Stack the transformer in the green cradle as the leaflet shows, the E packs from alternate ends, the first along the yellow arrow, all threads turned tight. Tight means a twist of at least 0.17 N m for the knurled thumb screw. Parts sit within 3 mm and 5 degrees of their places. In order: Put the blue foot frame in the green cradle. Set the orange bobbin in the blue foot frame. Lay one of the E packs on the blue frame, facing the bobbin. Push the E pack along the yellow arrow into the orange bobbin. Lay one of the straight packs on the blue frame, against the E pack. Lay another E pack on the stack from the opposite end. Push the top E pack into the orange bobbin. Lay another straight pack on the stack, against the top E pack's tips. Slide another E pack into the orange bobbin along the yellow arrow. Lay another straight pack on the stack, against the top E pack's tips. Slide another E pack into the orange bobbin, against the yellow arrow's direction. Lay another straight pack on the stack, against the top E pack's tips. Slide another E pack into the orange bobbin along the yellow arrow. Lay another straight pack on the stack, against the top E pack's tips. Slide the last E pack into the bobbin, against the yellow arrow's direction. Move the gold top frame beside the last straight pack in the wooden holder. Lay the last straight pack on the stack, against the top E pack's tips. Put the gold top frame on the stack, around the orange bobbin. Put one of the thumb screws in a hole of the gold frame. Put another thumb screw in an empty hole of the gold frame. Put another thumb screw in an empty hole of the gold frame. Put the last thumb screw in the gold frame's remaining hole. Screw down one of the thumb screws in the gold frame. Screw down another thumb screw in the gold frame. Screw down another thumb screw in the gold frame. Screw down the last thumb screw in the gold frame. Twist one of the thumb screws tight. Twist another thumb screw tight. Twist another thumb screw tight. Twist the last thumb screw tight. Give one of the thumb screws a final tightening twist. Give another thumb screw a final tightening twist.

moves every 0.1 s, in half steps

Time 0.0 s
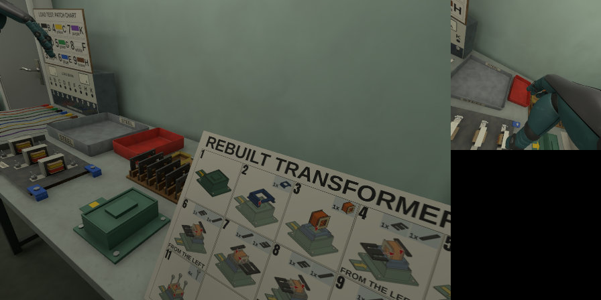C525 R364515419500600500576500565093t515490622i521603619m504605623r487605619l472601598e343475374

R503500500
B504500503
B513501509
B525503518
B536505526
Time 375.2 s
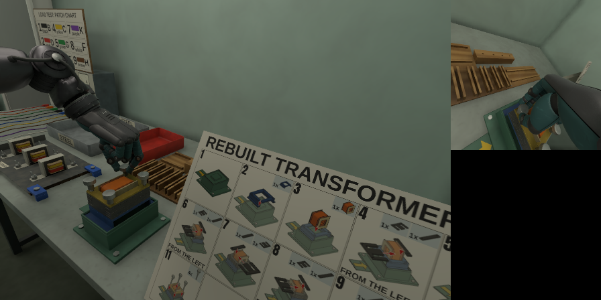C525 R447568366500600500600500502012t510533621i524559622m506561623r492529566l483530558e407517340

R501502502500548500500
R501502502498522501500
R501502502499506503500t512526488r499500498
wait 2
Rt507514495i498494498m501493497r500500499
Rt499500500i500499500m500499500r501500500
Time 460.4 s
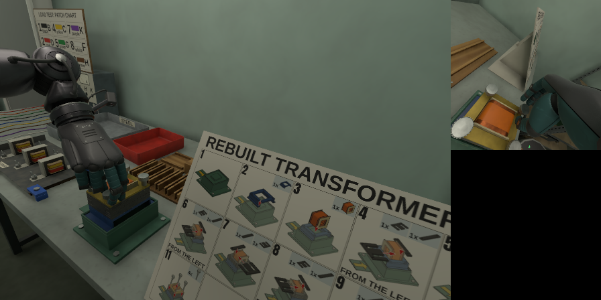C525 R450568341499600500581500442031t514524622i524570623m506571623r491531578l482532569e412517334

R502494499500438500500r500500501l500501502
R501494497500412500500
R498496497502398499500
R498500497503394501500
R501502497502406499500r500500499l500500501
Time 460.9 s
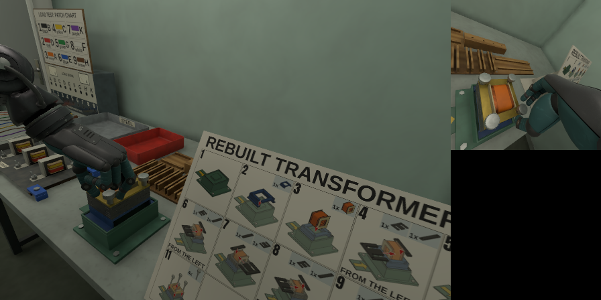C525 R450567340499600499597501525030t515525622i524570623m506570623r491531579l482532570e408516313

R502504496502428499500
R502504499502456499500
R501502502502482499500
hold
hold
Rt500502500i500499500m500498500
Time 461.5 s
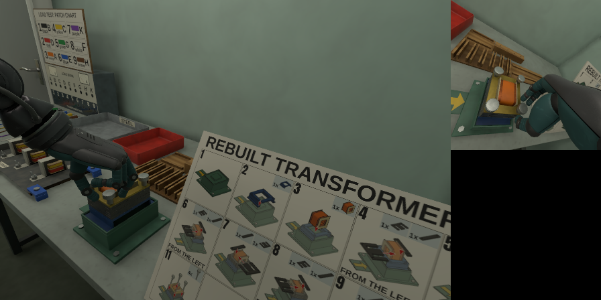C525 R450567340500600500586500550030t515525622i524570623m506570623r491531579l482532570e411516304

Rt500505500i500496500m500495500
hold
Rt500505500i500496500m500495500
Rt500505500i500496500m500495500
Ri500496500m500495500
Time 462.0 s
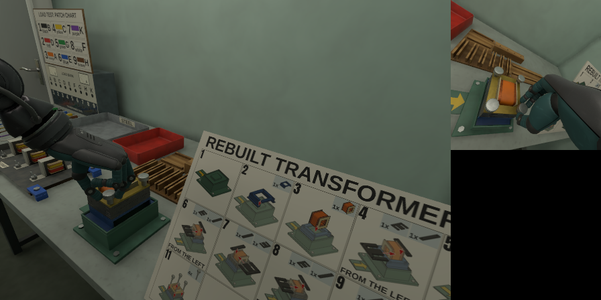C525 R450567340500600500587500550018t515531622i524565623m506563623r491531579l482532570e411516304

Rt499500500i500496500m500495500
Ri500495500m501500500
Rt500506498i500498500m500497499
Rt502517494i499494499m500493497r500499496l501500498
Rt503525489i498490497m499488494l502499496
Rt502520493i498492498m499490496r500499496
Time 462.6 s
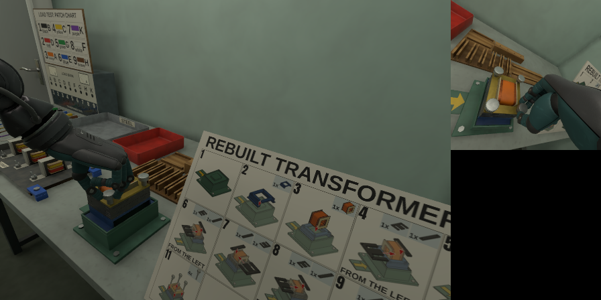C525 R450568340500600500587500550013t515533622i524562623m506561623r491530576l482532567e411516304

R503500501500504500500t502519493i498491498m499490496r500499496l502499496
R503502501501526502500r500499496l501499496
R501502502501550502500r500499496
R501502502498562501500t504521492i499490498m500489496r500499496l501499496
R502502503498564501500t506523490i499489497m500488494r500499496l501500496
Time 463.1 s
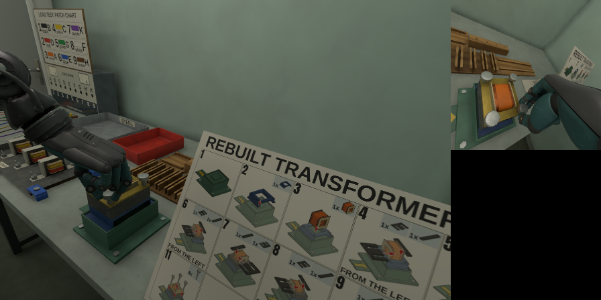C525 R450568340499600500599501514012t511534622i524561623m506562623r491529571l483530562e408516311

R502504503498564501500t508525489i498489497m500486494r500499496
R502504503497564499500t510527488m499484493r500499496
R503504505499564498500t513526488m499483492r500500496l500501498
R503504505500564500500t515526488i497490497r500500496
R505504504499564503500t518526488
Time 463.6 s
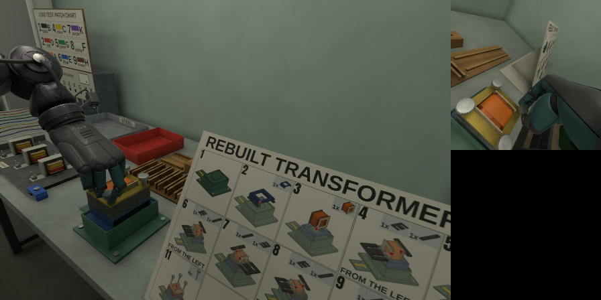C525 R450568341500600500589500455010t506535621i524558622m508562623r492528566l483531557e409517327

R505504504499560503500t519526488r500500497
R504502502498538501500t521527487m497482491r500500497
hold
R502504503
Rt522527487m500484493
Rt514521492i498492498m501488495
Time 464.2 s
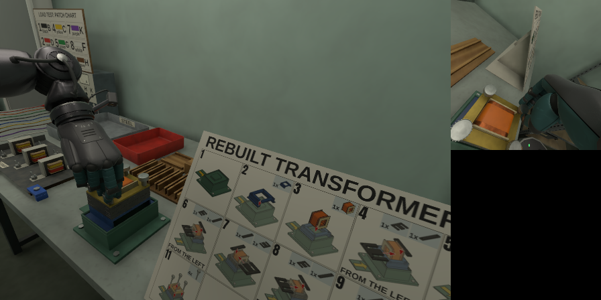C525 R450568340500600499577500436010t507535621i524559622m505561623r492528565l483531557e413517335

Rt506507498i499497499m500496498r500500499l501500500
Rt499500500i500499500m499500500r500500501l500500501
Rt500499500i500501500m499500500r499500500l500500501
Rm500501500r500500499l500500501
Rt502499499i500502500r500500499
Rt502498500i500503500m500503499
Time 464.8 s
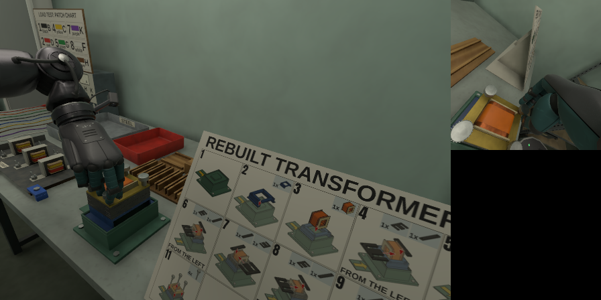C525 R451568341500600499577500436015t505532621i524561623m505564623r492528566l483531557e413517335

Rt505492500i500511500m500507499r500500503l500500503
Rt508490501i500512500m501509499r500501506l500500504
Rt507494501i500507500m501506500l500500509
Rt505498501m501501501r500500505l500500505
Ri500498499r499502505l499501506
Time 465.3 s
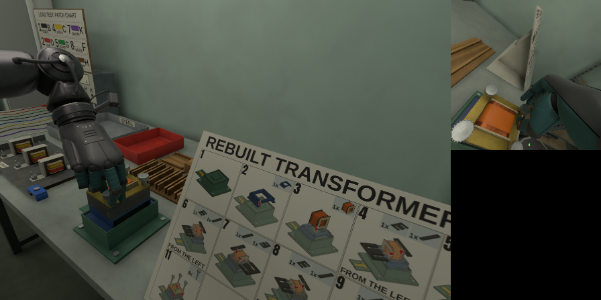C525 R451568341499600499577500436033t513524622i524571623m506572623r492529572l483531564e413517335

R502500499500496500500t502501500r499502505l499501505
R502496499500478500500t502501500m500499500l500502504
R502494499500454500500r500501503l500501502
R499494498500426500500l500501502
R498496497500402500500l500500503
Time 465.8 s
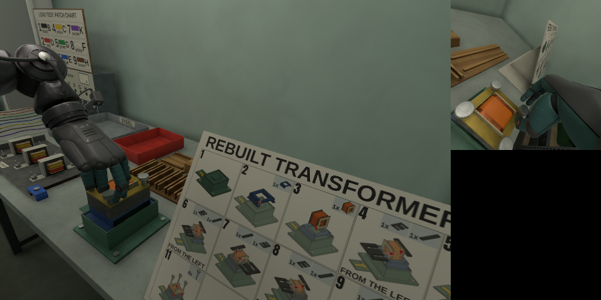C525 R451567341499600499594500466030t515525622i524570623m506570623r491531578l482532568e409516326

R498498497503394501500
R500500496503398501500l500500501
R501504497502416499500l500500501
R502506499502442499500r500500499
R503504501502470499500
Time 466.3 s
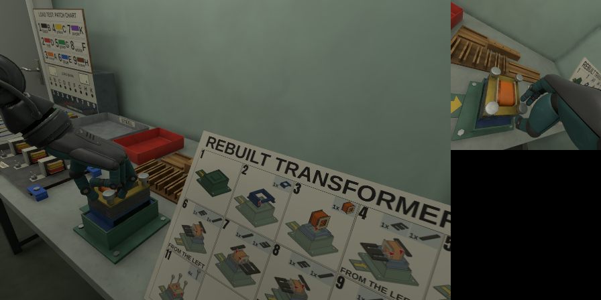C525 R450567340500600499589500547030t515525622i524570623m506570623r491531579l482532570e410516305

R503502501503490501500
hold
R500500500500500500500
hold
Rt500501500i500499500m500498500
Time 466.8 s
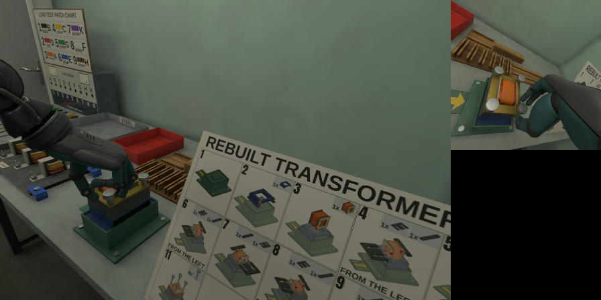C525 R450568340500600500586500551030t515525622i524570623m506570623r491531579l482532571e411516304

Rt500505500i500496500m500494500
hold
Ri500496500m500494500
Rt500504500i500496500m500494500
Rt500504500i500496500m500494500
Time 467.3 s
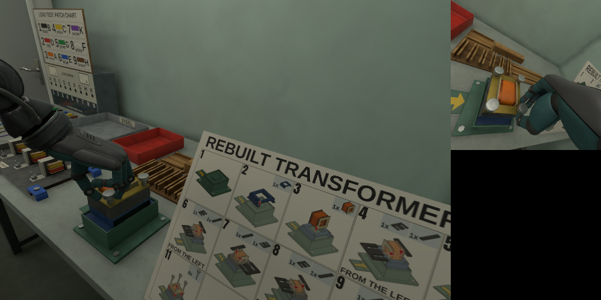C525 R450568340500600500586500551018t515530622i524564623m506563624r491531579l482532571e411516304

Rt500504500i500495499m500499499
Rt499500500i500499500m500498499
Rt501510497i499495499m500493497r500499498l501500499
Rt502517493i498492498m500488496r500499496l502499496
R501500502500504500500t502519493i498490498
R501500502500528500500i498490498m499488496r500499496l502499496
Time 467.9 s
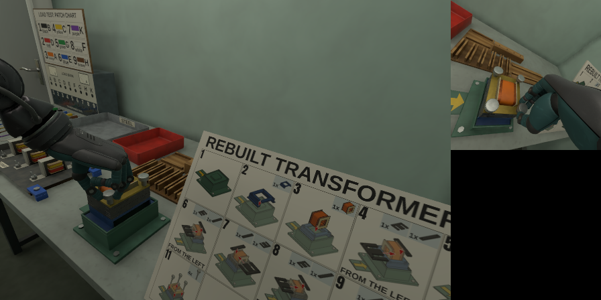C525 R450568340500600500588500547014t515533622i524562623m507561623r491531576l483531567e411516304

R501502502501552502500m499489495r500499496l502499496
R499502503498562501500t503521491i498490497m499487494r500499496l501499496
R501502502498564501500t505519492i499492498r500499496l501499496
R502502503500564500500t508522491i498490497m499485493r500499496l501500496
R502502503500564500500t510524489i498490497m499484492r500499496
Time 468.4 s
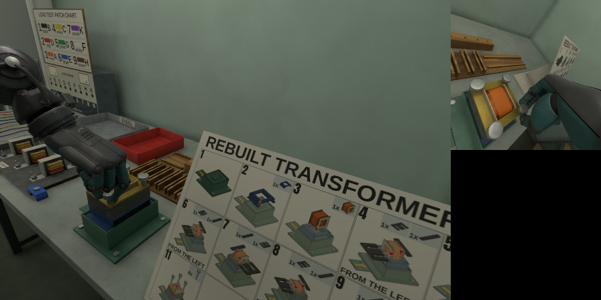C525 R450568340500600500599500490012t508534621i524559622m506561623r492529571l484530561e407517317

R503502505498564501500t513525489i498489497m499483492r500499496l500500498
R503502505498564501500t515525489i498490497r500499496l500500498
R505502504498564501500t517525489r500500496
R505502504498560501500
R502502503498536501500t520525488r500500497l500501499
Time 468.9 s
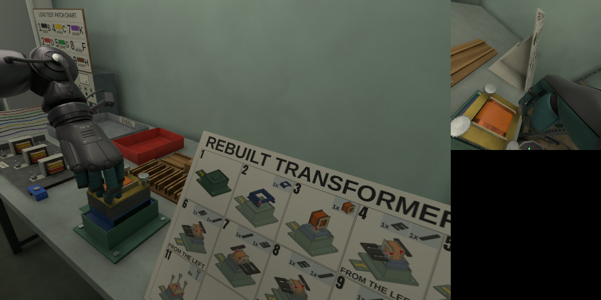C525 R450568340500600500578500438008t505536620i524559622m505559623r492528567l483530558e412517333

R503502505500512500500
Rt522524489i497489497r500500497
hold
Rt514519492i497491497m500489495
Rt506506498i499497499m500496498r500500499
Rt500500499i500501500m500501500r500500501
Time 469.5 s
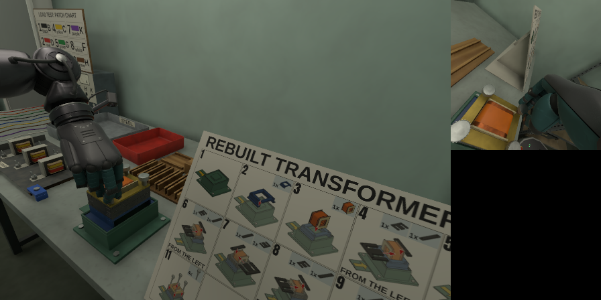C525 R450568340500600500577500436009t504535620i524559622m505560623r492528565l483531556e413517334

Rt501499500m500501500
Ri500502500m500501500
Rt502499501
Rt502498500i501506500m500502499
Rt505493501i500509500m500507499r500500503l500499504
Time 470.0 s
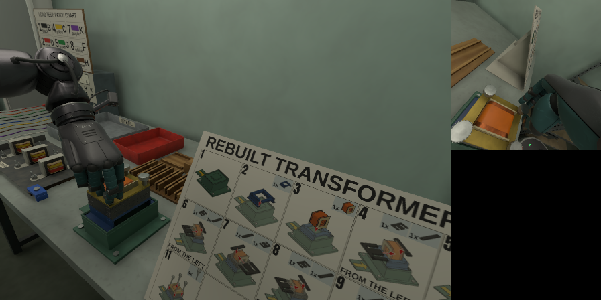C525 R451568341500600500577500436014t504533620i525562623m505563623r492528566l483531557e413517335

Rt509490501i500509500m501510499r500500505l499500505
Rt509492502i499505500m501508500r499502508l499501510
Rt506497501i499501499m501503500
Rt503500501r500501504l500501504
R500498500m500498500r500501503l500501502
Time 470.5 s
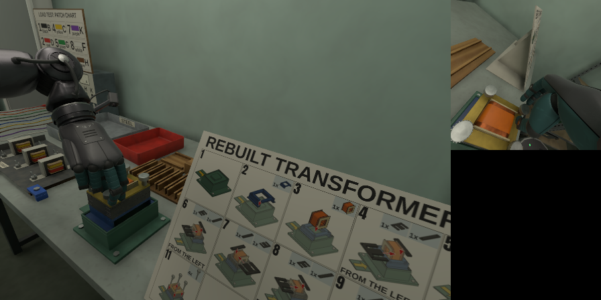C525 R451568341500600500577500436031t514524622i524569623m506571623r491530575l482532566e413517335

R500490500r500501503l500501502
R500480500500492500500i500501500l500501505
R499472510500466500500
R497472525500438500500t501500500
R496482540500416500500l500500501
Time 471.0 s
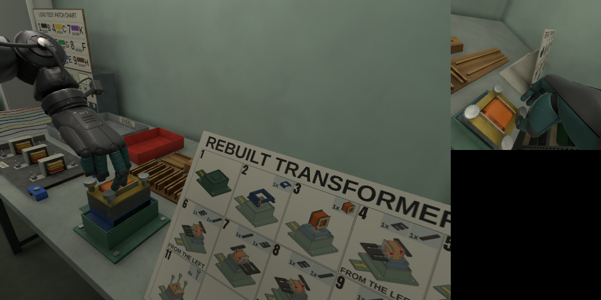C525 R450562345500600500594500465030t515525622i524570623m506570623r491531578l482532570e409512331

R495494553500402500500
R495500557500398500500
R495500557503396501500
R495502557503396501500
R496504554503400501500
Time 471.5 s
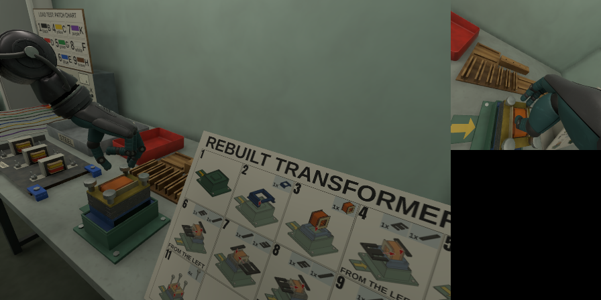C525 R448562360500600498581501558030t515525622i524570623m506570623r491531578l482532570e411511322

R498516543503416501500
R499528529503436501500
R499528514503464501500
R500520504
R502512499
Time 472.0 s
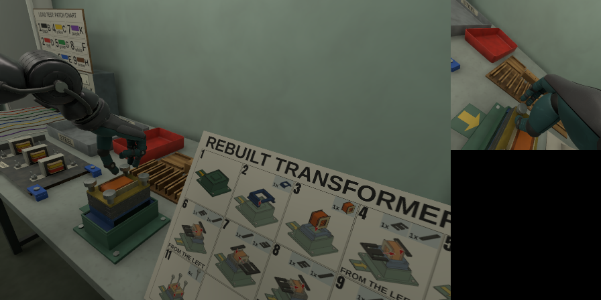C525 R447567365500600500552500585030t515525622i524570623m506570623r491531578l482532570e419516321

hold
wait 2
Rt500504500i500499500m500497500
Rt500506500i500497500m500496500
Rm500496500
Rt500505500i500497500m500496500
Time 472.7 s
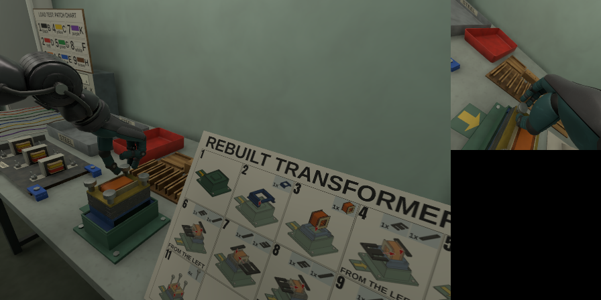C525 R447568365500600500553500585023t515529622i524568623m506566623r491531578l482532570e419517320

Rt500505500i500497500m500496500
Ri500497500m500496500
Rt500500499i500497500m500496500
Rt500499499i500497500m501500500
Ri500496500
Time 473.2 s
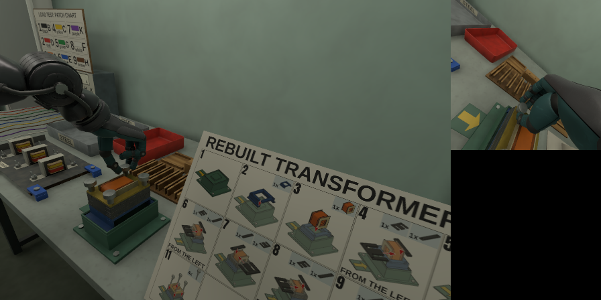C525 R447567365500600500553500585017t515531622i524565623m506563623r491531578l482532570e420517320

Rt500505499i500499500m500498499
Rt501513497i499496499m499493498r500499496l501500498
Rt502519493i498493497m499490496l502499496
R501502502500514500500t502518493i498491497r500499496
R501502502500540500500t502518493i499490497m500490496r500499496l502499496
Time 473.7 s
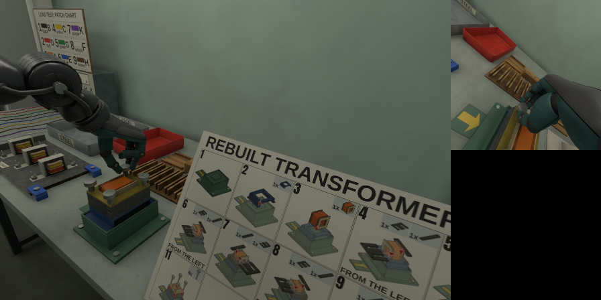C525 R447568365500600500556500583013t515534621i523564622m506561622r491530575l483531567e419517321

R499500503500558500500t503519493i499490498r500499496l501499496
R500502504500564500500t504522491i498489497m500489495r500499496l501499496
R499502506500564500500t505524489i498488497m499487494r500499496l501499496
R499502506500564500500t507526488m499486494r500499496l501500496
R501502506498564501500i498489497r500499496
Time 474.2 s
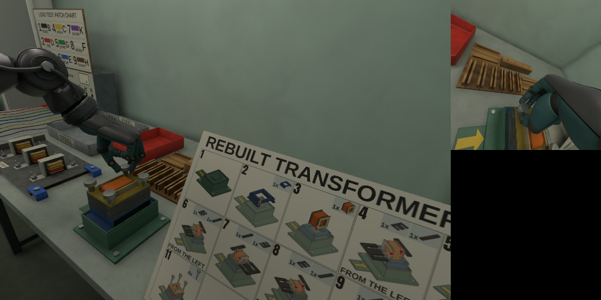C525 R447568366500600500593500538012t510534621i524561622m506562623r492529570l484530561e409517330

R501504506498564501500t510525488r500499496
R503504505499564498500t511526488r500499496l500500498
R503502505497564499500
R503502505498550501500t514526488m499485493r500500497l500501499
R505502504500524500500
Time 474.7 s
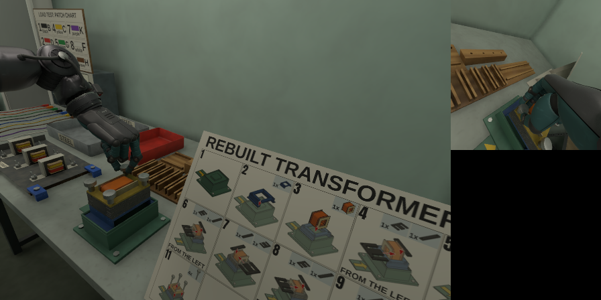C525 R447568366500600500598500482011t507535621i524560622m506562623r492528566l484530557e407517345

R502502503t517526488r500501498
hold
hold
Rt510514496i499496499m501492497r500500499
Rt499500500i500499500m500501500r500499500
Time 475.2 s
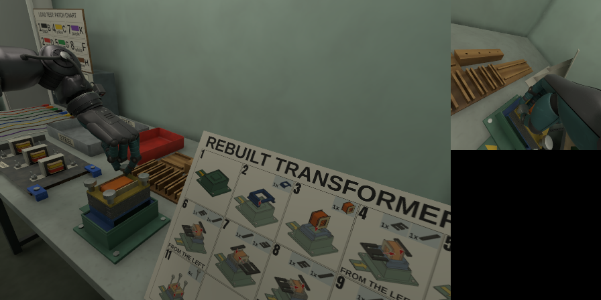C525 R447568366500600500598500480011t507534621i524560622m505562623r492528565l483531557e407517346

Ri500501500
Rt500499500
Ri500501500m500501500
Rt502499500i500502500
Rt503495499i500505500m500505499r500501500l500500501
R503502501t506491500i500509500m501508499r500500503l499501504
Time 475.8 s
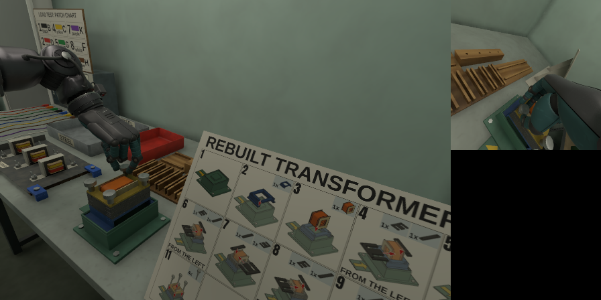C525 R447568367500600500598500480018t507531621i524563622m504565623r492528566l483531557e407517346

Rt508492501i500508501r499502507l499500506
Rt506496501m501503500l499500510
R502498499500488500500m501499501r500501505l500500506
R501494497500466500500i500499500r500501503
R501494497500440500500r500501503l500501502
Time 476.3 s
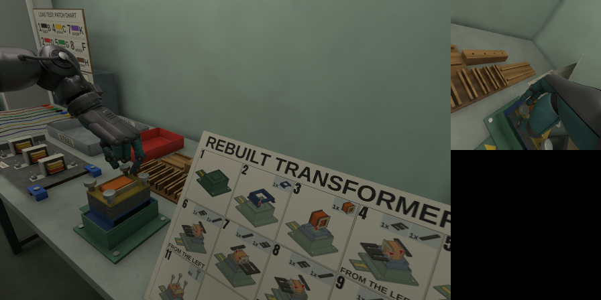C525 R447568366500600500600500492031t514525622i524571623m506570623r492529574l482531566e407517343

R501494497500414500500l500501502
R501496494501398502500r500501503l500501502
R503500493501394502500r500501502l500501502
R505502497503406501500l500500504
R504504500503428501500l500500503
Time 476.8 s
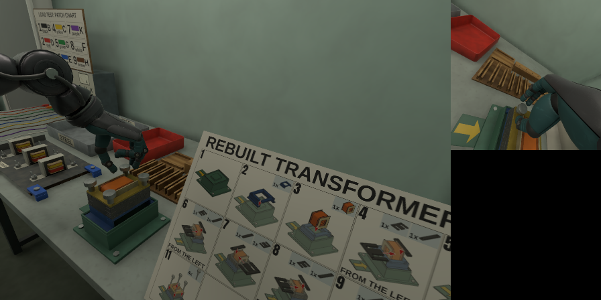C525 R447567365500600499569501573030t514525622i524570623m506570623r492531578l482533569e415516323

R502504499502456499500
R502502499502482499500
R503502501501496502500
R503502501
hold
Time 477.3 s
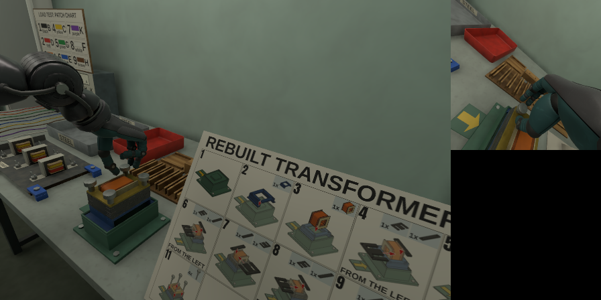C525 R448568365500600500553500585030t514525622i524570623m506570623r492531578l482532570e420517321

Rt501503501i500496500m500496500
Rt501504501i500495500m500494500
Rt501505500i499495500
Rt500506500i499495500m500494500
Rt500506500i500495500m500494500
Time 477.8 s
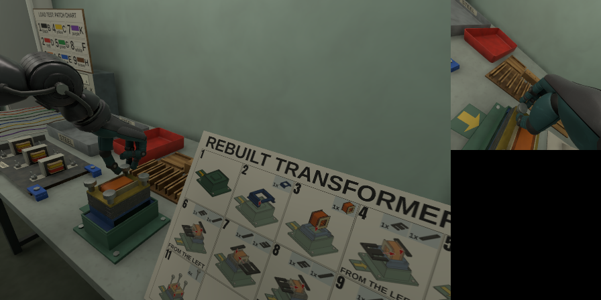C525 R448568365500600500553500585018t515530622i524564623m506563623r492531578l482532570e420517320

Ri500495499m500494500
Rt500501499i500499500m500498499
R500500500t501511496i499494499m500494497r500499498l501500499
Rt502521491i498489498m499490495r500499496l501499496
Rt503527488i498485496m499486493
R500500500500514500500r500499496l502499496
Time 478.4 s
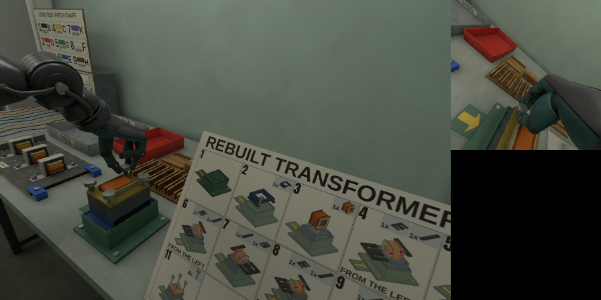C525 R447568365500600500553500585013t514533622i524562623m505560623r492530576l482532567e420517320

R500500500500540500500i497485496m500486494r500499496l502500496
R499500503500558500500t505526488m500487494r500499496l501500496
R499500503500562500500r500499496l501499496
R499502503498564501500t509526488i497487496m499486493r500499496l500499496
R499502503498564501500m499485493r500499496l500500496
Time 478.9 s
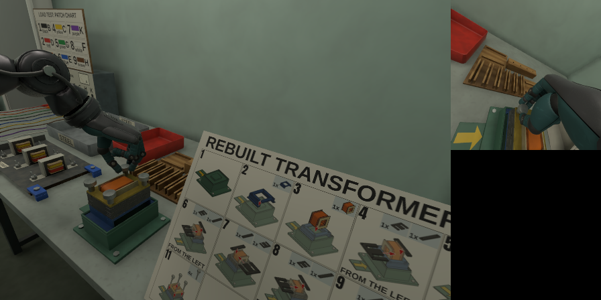C525 R447568366499600500587501549011t509534621i524559622m506561623r492529571l484530561e411517328

R499502503499564498500t513526488r500499496l500500497
R500502504499566498500t515526489i498489497r500499496
R502502503498566501500t517526488m500484492r500500496l500500498
R502502503498564501500
R501502502498550501500t520527487
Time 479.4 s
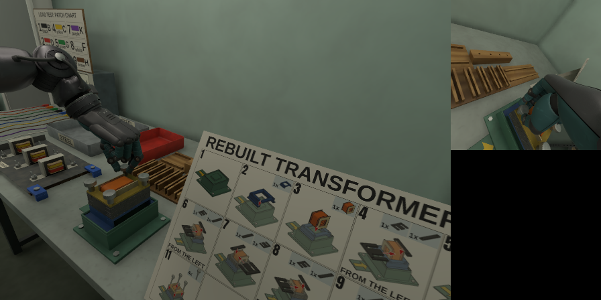C525 R447568366500600500600500490009t505535620i524557622m505561623r492528566l483531557e407517343

R501502502500524500500i497491497m500483492r500501497
Rt522527487
R501502502498502501500
hold
Ri496489496
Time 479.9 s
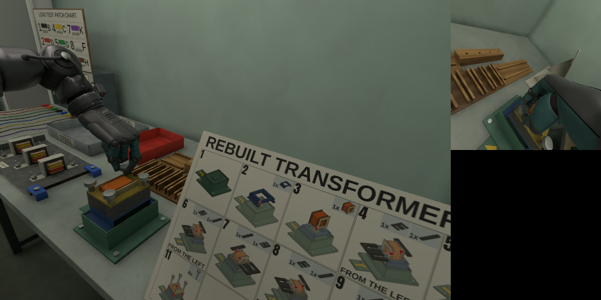C525 R447568366500600500598500480009t505535620i525557622m506561623r492529564l483531556e407517346

Rt512514495i498494498m500491496r500500499
Rt499500500i501500500m499500500r500500501
R500502504t500499500i501500500m500501500r500500501
Rm500501500r499500500
Rt502499500i499500500m500501500r500500499
